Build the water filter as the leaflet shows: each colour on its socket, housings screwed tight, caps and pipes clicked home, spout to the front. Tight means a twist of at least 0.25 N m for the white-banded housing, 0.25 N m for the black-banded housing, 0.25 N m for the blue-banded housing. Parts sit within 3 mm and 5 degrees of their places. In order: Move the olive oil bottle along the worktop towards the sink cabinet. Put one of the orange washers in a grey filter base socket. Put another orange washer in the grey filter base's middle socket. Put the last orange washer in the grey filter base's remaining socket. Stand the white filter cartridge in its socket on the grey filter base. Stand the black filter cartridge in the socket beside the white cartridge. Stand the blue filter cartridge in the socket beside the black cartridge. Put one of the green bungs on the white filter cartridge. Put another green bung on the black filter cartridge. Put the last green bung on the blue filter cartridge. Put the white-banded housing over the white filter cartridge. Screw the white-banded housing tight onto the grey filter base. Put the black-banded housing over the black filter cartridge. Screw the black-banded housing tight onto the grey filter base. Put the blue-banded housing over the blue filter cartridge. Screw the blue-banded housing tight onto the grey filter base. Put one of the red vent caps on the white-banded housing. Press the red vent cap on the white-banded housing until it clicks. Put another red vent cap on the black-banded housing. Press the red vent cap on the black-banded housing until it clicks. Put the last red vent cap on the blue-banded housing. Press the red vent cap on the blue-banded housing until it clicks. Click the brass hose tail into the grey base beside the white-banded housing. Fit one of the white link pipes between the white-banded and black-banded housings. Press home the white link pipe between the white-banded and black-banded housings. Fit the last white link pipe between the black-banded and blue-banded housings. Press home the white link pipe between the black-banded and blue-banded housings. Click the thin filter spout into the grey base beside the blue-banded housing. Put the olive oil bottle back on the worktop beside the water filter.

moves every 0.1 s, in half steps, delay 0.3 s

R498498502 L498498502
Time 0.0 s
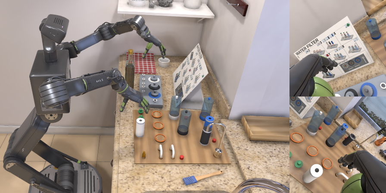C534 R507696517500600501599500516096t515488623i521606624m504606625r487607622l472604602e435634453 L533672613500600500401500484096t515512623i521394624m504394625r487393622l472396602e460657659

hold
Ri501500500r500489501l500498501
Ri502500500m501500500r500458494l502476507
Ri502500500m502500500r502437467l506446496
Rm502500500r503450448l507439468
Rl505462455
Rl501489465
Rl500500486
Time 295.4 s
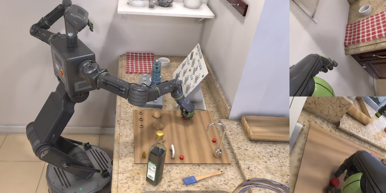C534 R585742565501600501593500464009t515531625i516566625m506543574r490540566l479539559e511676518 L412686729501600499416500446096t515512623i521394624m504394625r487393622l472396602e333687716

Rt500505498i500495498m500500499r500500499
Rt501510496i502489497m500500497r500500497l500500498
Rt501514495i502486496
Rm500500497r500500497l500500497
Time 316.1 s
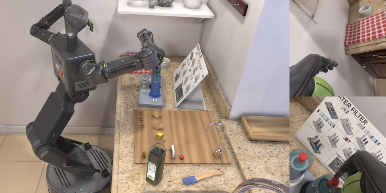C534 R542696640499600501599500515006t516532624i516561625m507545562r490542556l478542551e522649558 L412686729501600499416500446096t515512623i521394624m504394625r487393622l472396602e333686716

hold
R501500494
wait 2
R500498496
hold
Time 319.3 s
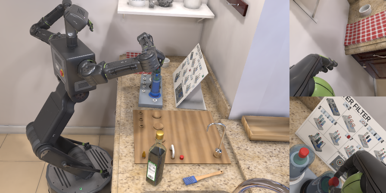C534 R542701639499600502599500516010t516529624i516563625m507545562r490542556l478542551e523652557 L412686729501600499416500446096t515512623i521394624m504394625r487393622l472396602e333687716

Rm499499507r500499504l500499503
R500490498i499501500m500500505r500500503l501499505
R500474498m500500503r500500502
R502468498m500500502r500500502l501500504
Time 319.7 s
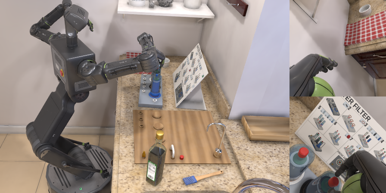C534 R542701639499600502599500516017t516525624i516569626m506544570r490540561l478540554e523652557 L412686729501600499416500446096t515512623i521394624m504394625r487393622l472396602e333687716

R508472501r500500502l500500502
R518482502m500500501r500500502
R526494505498500498500r500500502
R524502505
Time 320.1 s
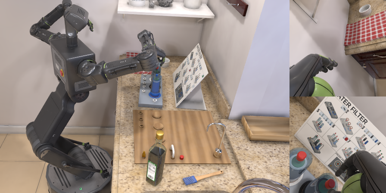C534 R543696639499600502599500516017t516524624i515569626m506543573r490540564l479539559e522650557 L412686729501600499416500446096t515512623i521394624m504394625r487393622l472396602e333687716

hold
hold
hold
hold
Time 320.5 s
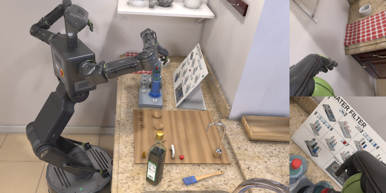C534 R547695641500600501599500516017t516524624i515570626m506543574r490540566l479539559e522650558 L412686729501600499416500446096t515512623i521394624m504394625r487393622l472396602e333687716

hold
R500500498
R500504498
R500508496
R500510496
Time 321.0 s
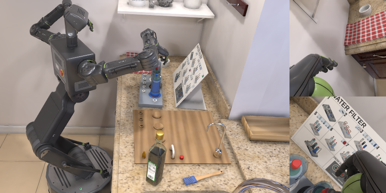C534 R547695641500600501599499516017t516524624i515570626m506543574r490540566l479539559e522650558 L412686729501600499416500446096t515512623i521394624m504394625r487393622l472396602e333687716

R500508496
R500508498
R500512498t499500500
R500516496
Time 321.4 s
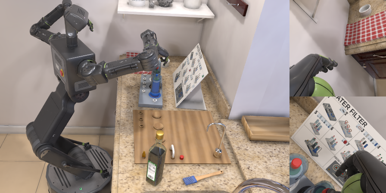C534 R547697641500600502599499516017t516524624i515570626m506543574r490540566l479539559e523651558 L412686729501600499416500446096t515512623i521394624m504394625r487393622l472396602e333687716

R500520496
R502524496
R504528496t499498501
R505532494
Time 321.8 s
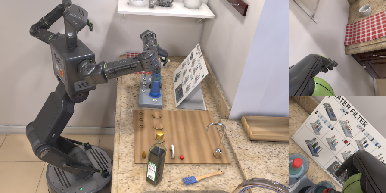C534 R547697641501600502599499516016t515525624i515570626m506543574r490540566l479539559e523652558 L412686729501600499416500446096t515512623i521394624m504394625r487393622l472396602e333686715

R505536494t500498502e502504502
R504540496t500497502
R506502499498500500500
Rt500496502
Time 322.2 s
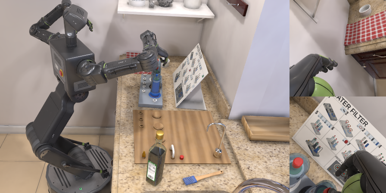C534 R547698641500600503599499516016t515526623i515570626m506543574r490540566l479539559e523652558 L411686729501600499416501446096t515512623i521394624m504394625r487393622l472396602e333686716

hold
Rt501500500
hold
Rt501501499
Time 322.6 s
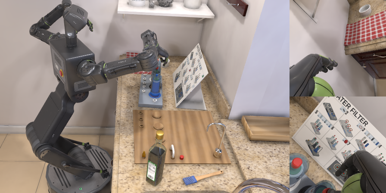C534 R547697641499600503599500516019t514523625i515570626m506543574r490540566l479539559e523651558 L412686729501600499416500446096t515512623i521394624m504394625r487393622l472396602e333686716

R498494496498500500500t501501499
R500476496
R502458498
R500456498
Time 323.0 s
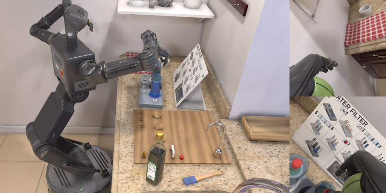C534 R547697641500600502599500516018t515524625i515570626m506543574r490540566l479539559e523651558 L412686729501600499416500446096t515512623i521394624m504394625r487393622l472396602e333687715

R498466498
hold
R500496498
hold
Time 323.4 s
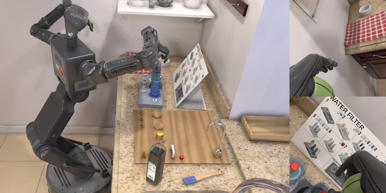C534 R547690641500600502599500516017t515524624i515570626m506543574r490540566l479539559e521648558 L412686729501600499416500446096t515512623i521394624m504394625r487393622l472396602e333686715

hold
hold
B499500499
B491502491
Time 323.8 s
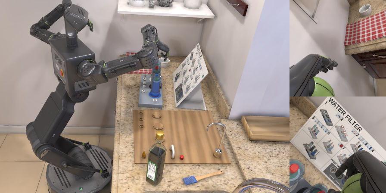C534 R547689641500600502599500516017t515524624i515570626m506543574r490540566l479539559e521648559 L412686729501600499416500446096t515512623i521394624m504394625r487393622l472396602e333686715

B477504478
B463507464
B454509456
B454509456
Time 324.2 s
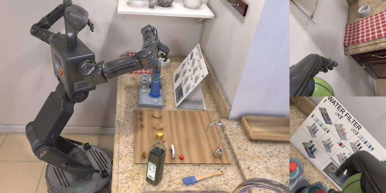C534 R546690636499600501599501513017t515524624i515570626m506543574r490540566l479539559e516648553 L413687729500600499414499449096t515512623i521394624m504394625r487393622l472396602e332687716

B461507462
B475505475
B490502490
hold
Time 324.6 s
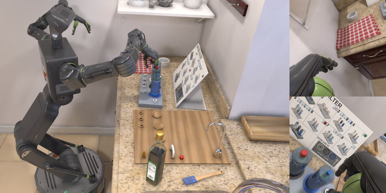C534 R525688610501600502600499501017t515524624i515570626m506543574r490540566l479539559e489648534 L406685719501600500408501460096t515512623i521394624m504394625r487393622l472396602e328687718

hold
hold
hold
hold
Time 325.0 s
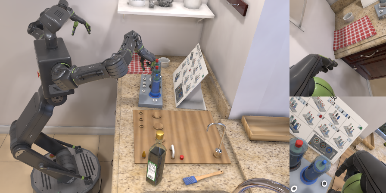C534 R527690608500600501600500499017t515524624i515570626m506543574r490540566l479539559e486648532 L409686720500600499408500462096t515512623i521394624m504394625r487393622l472396602e328686720

hold
hold
hold
R502500498
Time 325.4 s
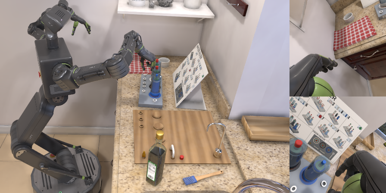C534 R525689608501600502600499499017t515524624i515570626m506543574r490540566l479539559e486648532 L407686719501600499408501461096t515512623i521394624m504394625r487393622l472396602e328687719

R502498494t499494500i500506500
R511498479500506500500
R525500460500512500500t500495500
R542508437500518500500
